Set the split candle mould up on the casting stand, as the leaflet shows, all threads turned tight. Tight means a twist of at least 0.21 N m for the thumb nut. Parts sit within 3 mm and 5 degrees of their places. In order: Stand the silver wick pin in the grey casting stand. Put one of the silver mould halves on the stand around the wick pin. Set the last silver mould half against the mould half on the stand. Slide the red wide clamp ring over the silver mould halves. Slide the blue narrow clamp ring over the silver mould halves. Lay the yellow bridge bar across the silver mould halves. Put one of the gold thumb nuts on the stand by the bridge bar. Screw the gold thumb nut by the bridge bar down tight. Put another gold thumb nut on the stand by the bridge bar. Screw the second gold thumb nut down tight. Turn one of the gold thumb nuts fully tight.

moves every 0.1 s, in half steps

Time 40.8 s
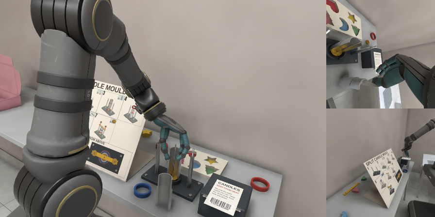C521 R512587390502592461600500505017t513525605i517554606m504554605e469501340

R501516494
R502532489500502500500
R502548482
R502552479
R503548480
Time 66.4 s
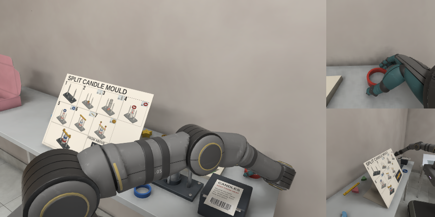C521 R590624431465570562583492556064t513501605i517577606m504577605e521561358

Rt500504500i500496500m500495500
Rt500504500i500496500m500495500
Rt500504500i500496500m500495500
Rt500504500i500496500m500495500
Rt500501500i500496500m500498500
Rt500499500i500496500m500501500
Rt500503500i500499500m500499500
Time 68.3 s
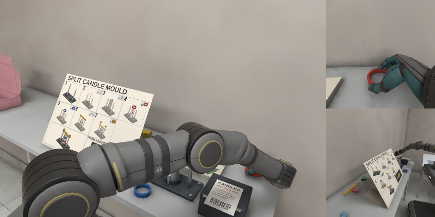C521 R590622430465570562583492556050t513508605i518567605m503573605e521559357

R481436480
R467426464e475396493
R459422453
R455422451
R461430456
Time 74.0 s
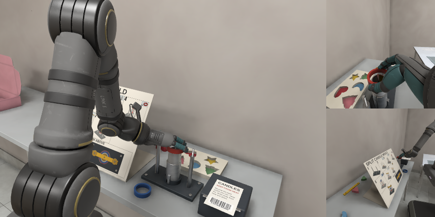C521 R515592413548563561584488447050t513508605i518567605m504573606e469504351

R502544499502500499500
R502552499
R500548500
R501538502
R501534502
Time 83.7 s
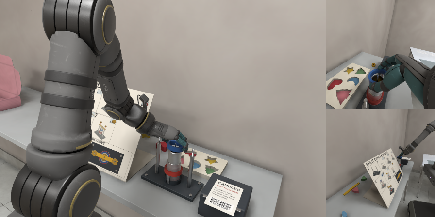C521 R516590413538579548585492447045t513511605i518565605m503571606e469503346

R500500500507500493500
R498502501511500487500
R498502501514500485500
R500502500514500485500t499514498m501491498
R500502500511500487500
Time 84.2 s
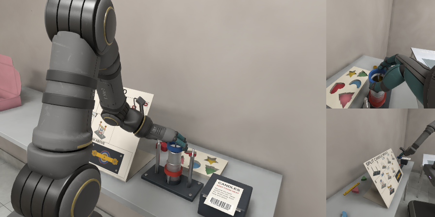C521 R515590413544572554584489447045t513511605i518565605m503571606e469503348

hold
hold
hold
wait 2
R502504499503500500500
R502508499504500499500
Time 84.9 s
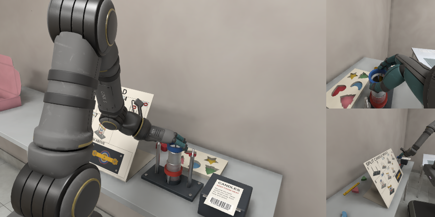C521 R516591413546568556583488446045t512511605i518565605m503571606e470504349

R502516499
R501520502
R501528502
R501534502
R502540499
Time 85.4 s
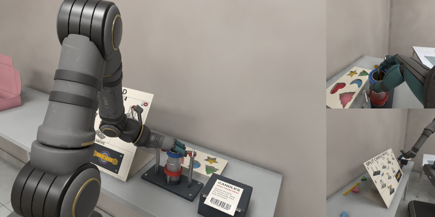C521 R516596413547568557583488446045t512511605i518565605m503571606e471506353

R502540499
R500534500
R500526500
hold
hold
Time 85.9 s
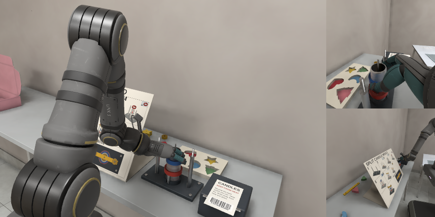C521 R516602413547568557583488446045t512511605i518565605m503571605e473509359

hold
Rt501511499i499495500m501493499
Rt500504500i500498500m500498500
Rt500499500i500501500m500501500
Rt499499500i500502500m500501500
Rt499498500i500502500m500502500
Rt500498500i500503500m500502500
Rt500494500i500508500m500505500
Rt500492500i499513500m500507500
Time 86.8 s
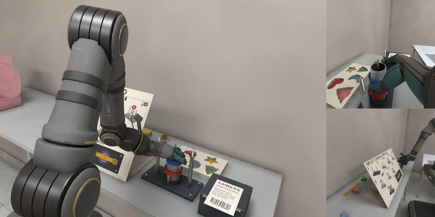C521 R515602413547568557583488446053t512507605i518569605m503575606e473509359

Rt500494500i499513499m500505500
Ri499506500m500501500
Ri500499500m500498500
hold
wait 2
R495490493
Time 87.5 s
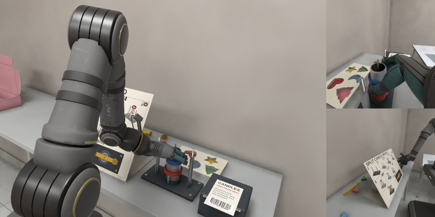C521 R516602413546568557583488446064t512501605i518578605m503578606e473509359

R488482484
R479468473
R473458465
R468448462494496499500
R466442463487490499500
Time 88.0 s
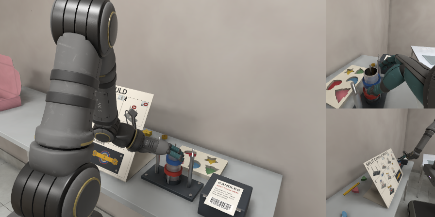C521 R511596407546568557584488446064t512501605i518578605m503578606e469504350

R466434473479482498500
R468426483472478495500
R469420495469474495500
R472418503469474495500
R474418509469474495500
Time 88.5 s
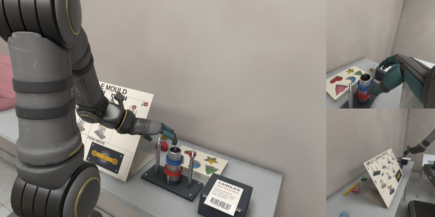C521 R503580403540577550590477464064t512501605i518578605m503578606e461500329

R478424511469476495500
R484436512475480496500
R487452509480486497500
R493472507489492498500
R498486504
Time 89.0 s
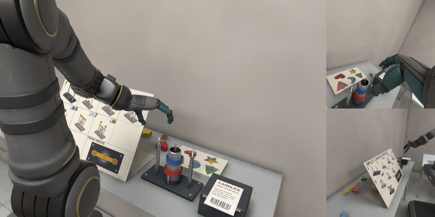C521 R499567405536584542593469481064t512501605i518578605m503578606e458500319

hold
hold
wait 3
R501500502i500501500m500499499
Rt501497500i499503500m500487496
Rt501493500i497507500m501470485
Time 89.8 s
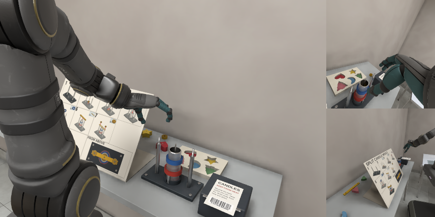C521 R499567405536584541593469482063t512499605i517580605m503570603e458500319

Rt501490499i496509499m501465469
Rt500491498i496508498m502473462
hold
Rm501496487
Rt500499500m500499496
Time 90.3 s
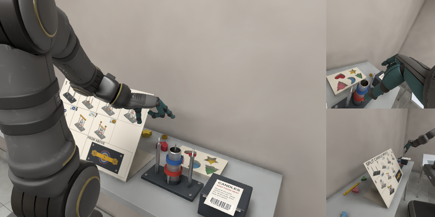C521 R499567405536584541593469482061t513489603i513588604m505537563e458500319

hold
B500501500
B502505500
B504512500
B506520500
B508528500
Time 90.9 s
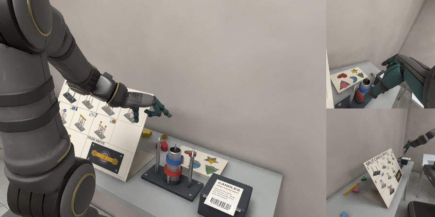C521 R496567407536584541593469482061t513489603i513588604m505537563e454500321

B510535500
B512542500
B514548500
B516554500
B517558500
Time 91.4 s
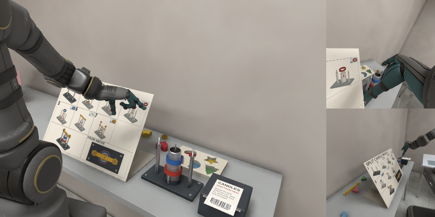C521 R476567420536584541593469482061t513489603i513588604m505537563e435500334

B518562500
B519566500
B520569500
B521571500
B521572500
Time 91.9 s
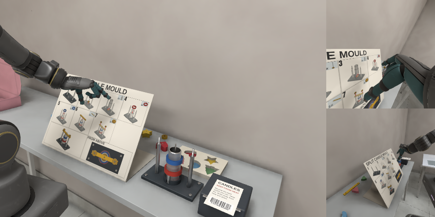C521 R445567439536584541593469482061t513489603i513588604m505537563e404500352

B521573500
B521572500
B521571500
B520569500
B519566500
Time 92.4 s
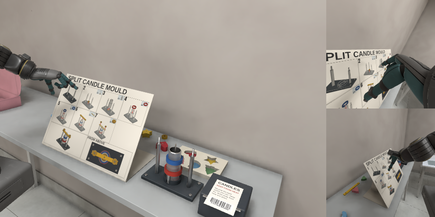C521 R413567459536584541593469482061t513489603i513588604m505537563e372500373

B518562500
B517557500
B515552500
B513546500
B512540500
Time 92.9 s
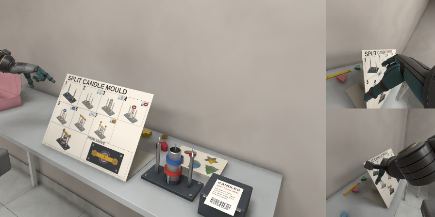C521 R387567475536584541593469482061t513489603i513588604m505537563e346500389

B510534500
B508527500
B505519500
B503511500
hold
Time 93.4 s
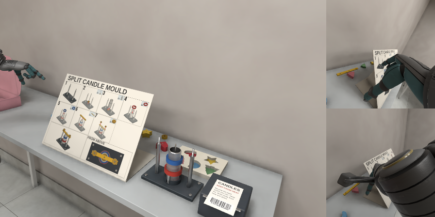C521 R376567482536584541593469482061t513489603i513588604m505537563e335500396

hold
hold
hold
R511506512494496499500t500501500i500498500
R525514524486490498500t500506501i500493501
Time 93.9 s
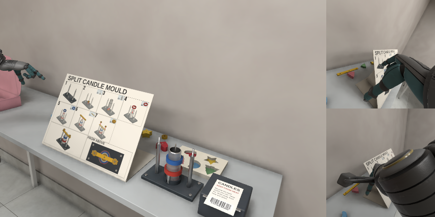C521 R376567482536584541593469482060t513490603i513587604m505537563e335500396

R539524541478482496500t500510499i500488493
R547530552472476495500t500512494i500490490
R555534559468472496500t500513488i500493488
R558534561467472494500t500511488i501493490
R560536563467472494500t500511492i501490495
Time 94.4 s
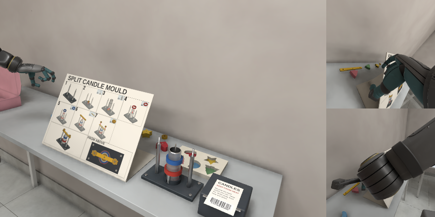C521 R386573492532590528593465505034t513507594i513571594m505537563e340500409

R558536561467470494500t500506499i500499500
R557538563467470494500t500508499i501493497m500500498
R557538563467470494500t500500499i500496499m500500499
R557538563467470494500t501503498i500499498
R557538563467470494500t500500499i500498500m500500501
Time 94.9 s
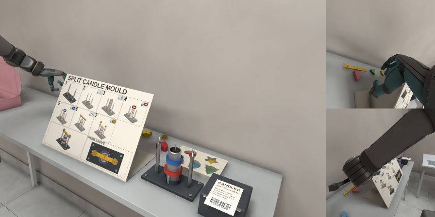C521 R398582505532594511588466534022t513515591i514562591m505537562e347503424

R557540563465470493500t500508498i501491497m500500499
R557540563465472493500t500499500i500499500m500500501
R555542564465472496500t500501500i500499500
R554542562465470496500t500498501i499504502m500500501
R553546561467470494500
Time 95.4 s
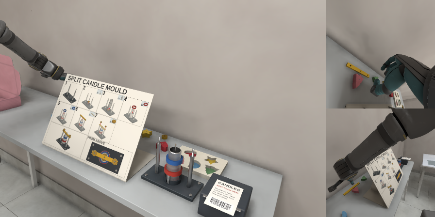C521 R410591518535593493577476559018t513518590i514560591m505537563e356512439

R552548559467470494500
R551552557467470494500i500501500
R548554554467470494500
R544560548467472494500
R535564542469474495500
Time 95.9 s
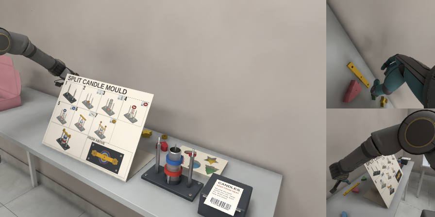C521 R421602530542588478561491579019t513517591i514562592m505537563e366527451

R522562528475478496500
R513554515483484497500
R505534504
hold
R500504500
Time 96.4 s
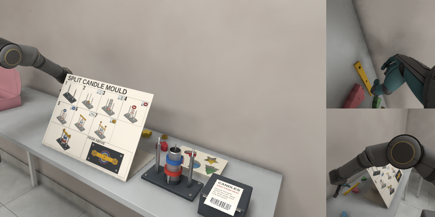C521 R424612533547584472552500586020t513517591i514562592m505537563e369537455

hold
hold
R500514500
R500532500
R499550498
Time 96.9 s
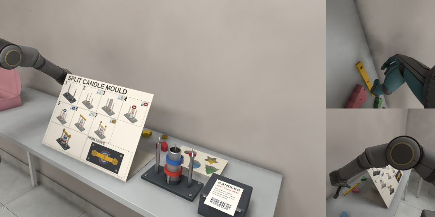C521 R424615533547584472552500586020t513517591i514562592m505537563e369538456

R500556500500498500500
R498552501
R500544500
R500534500
R500528500
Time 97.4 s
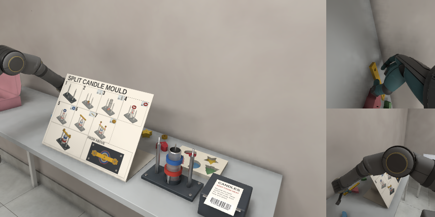C521 R424625533547584472551500586020t513517591i514562592m505537563e369544459

R500518500
hold
hold
Rt501503500i500497500
Rt501505500i501495500
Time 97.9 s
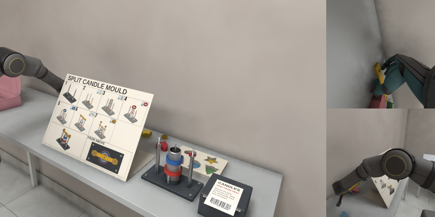C521 R424627533547584472551500586018t513518591i514560591m505537563e369545459

hold
Ri501495500
Ri500495500
Rt500502500
Rt501502500i501495500
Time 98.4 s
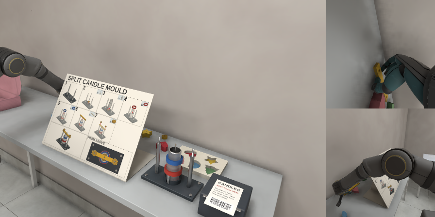C521 R424627533547584472551500586010t514523591i515554591m505537562e369545459

Rt501503500i501495500
Rt501503500
Rt500500499i500499500
Rt500503498i500497498m500500499
Rt501506497i501495497m500500497
Rt501507497i501494497
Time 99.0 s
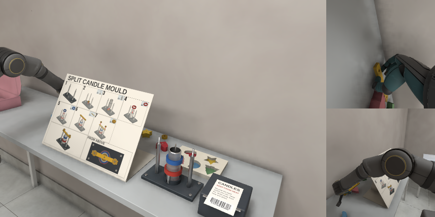C521 R424627533547584472551500586007t514525590i515551591m505537561e369545459

Rt501507498i501493498m500500497
Ri501492497m500500497
hold
Rm500500497
hold
R500500500
R487500506m500500498
R475500513
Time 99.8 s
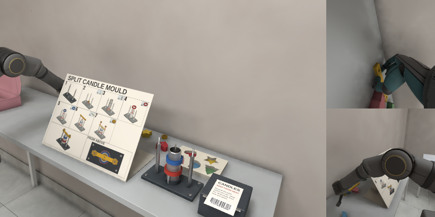C521 R423627534547584472551500586007t514525590i515551591m505537555e369545459

R463500521
R460500523m500501498
R463500524t500505498i501495498
R466500522t500502499i501497499
R476500515m500500501
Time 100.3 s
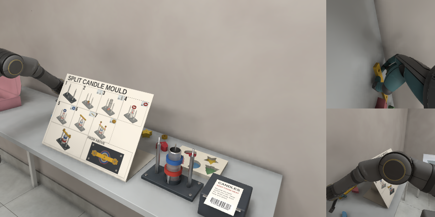C521 R415627538547584472551500586007t514525590i515551591m505538553e366547461

Rt500503499
Ri500495498
Rt500504498
Rm500500499
Rt500502499i500497499
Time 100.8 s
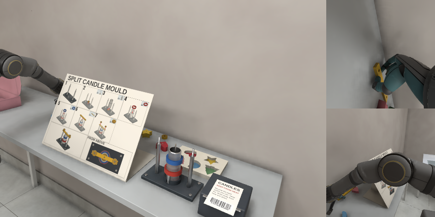C521 R414627539547584472551500586007t514525590i515551592m505538553e365548462

Rt500501500i500499500m500500499
Rt500499500i500501500m500500501
Rt500498500m500500501
Rt500497500i500502500
Rt500497500i500503500
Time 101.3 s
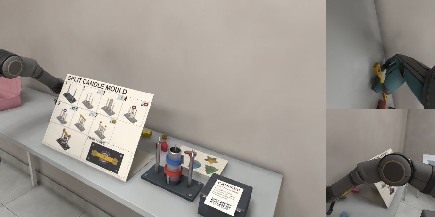C521 R414627539547584472551500586010t514522591i515553591m505538554e365547462

Rt499494501i499508500m500500501
Rt499494500i498510500m500499504
Ri499509500m500499506
Ri499503500m500499506
R503500498t501500500i500499500m500500504
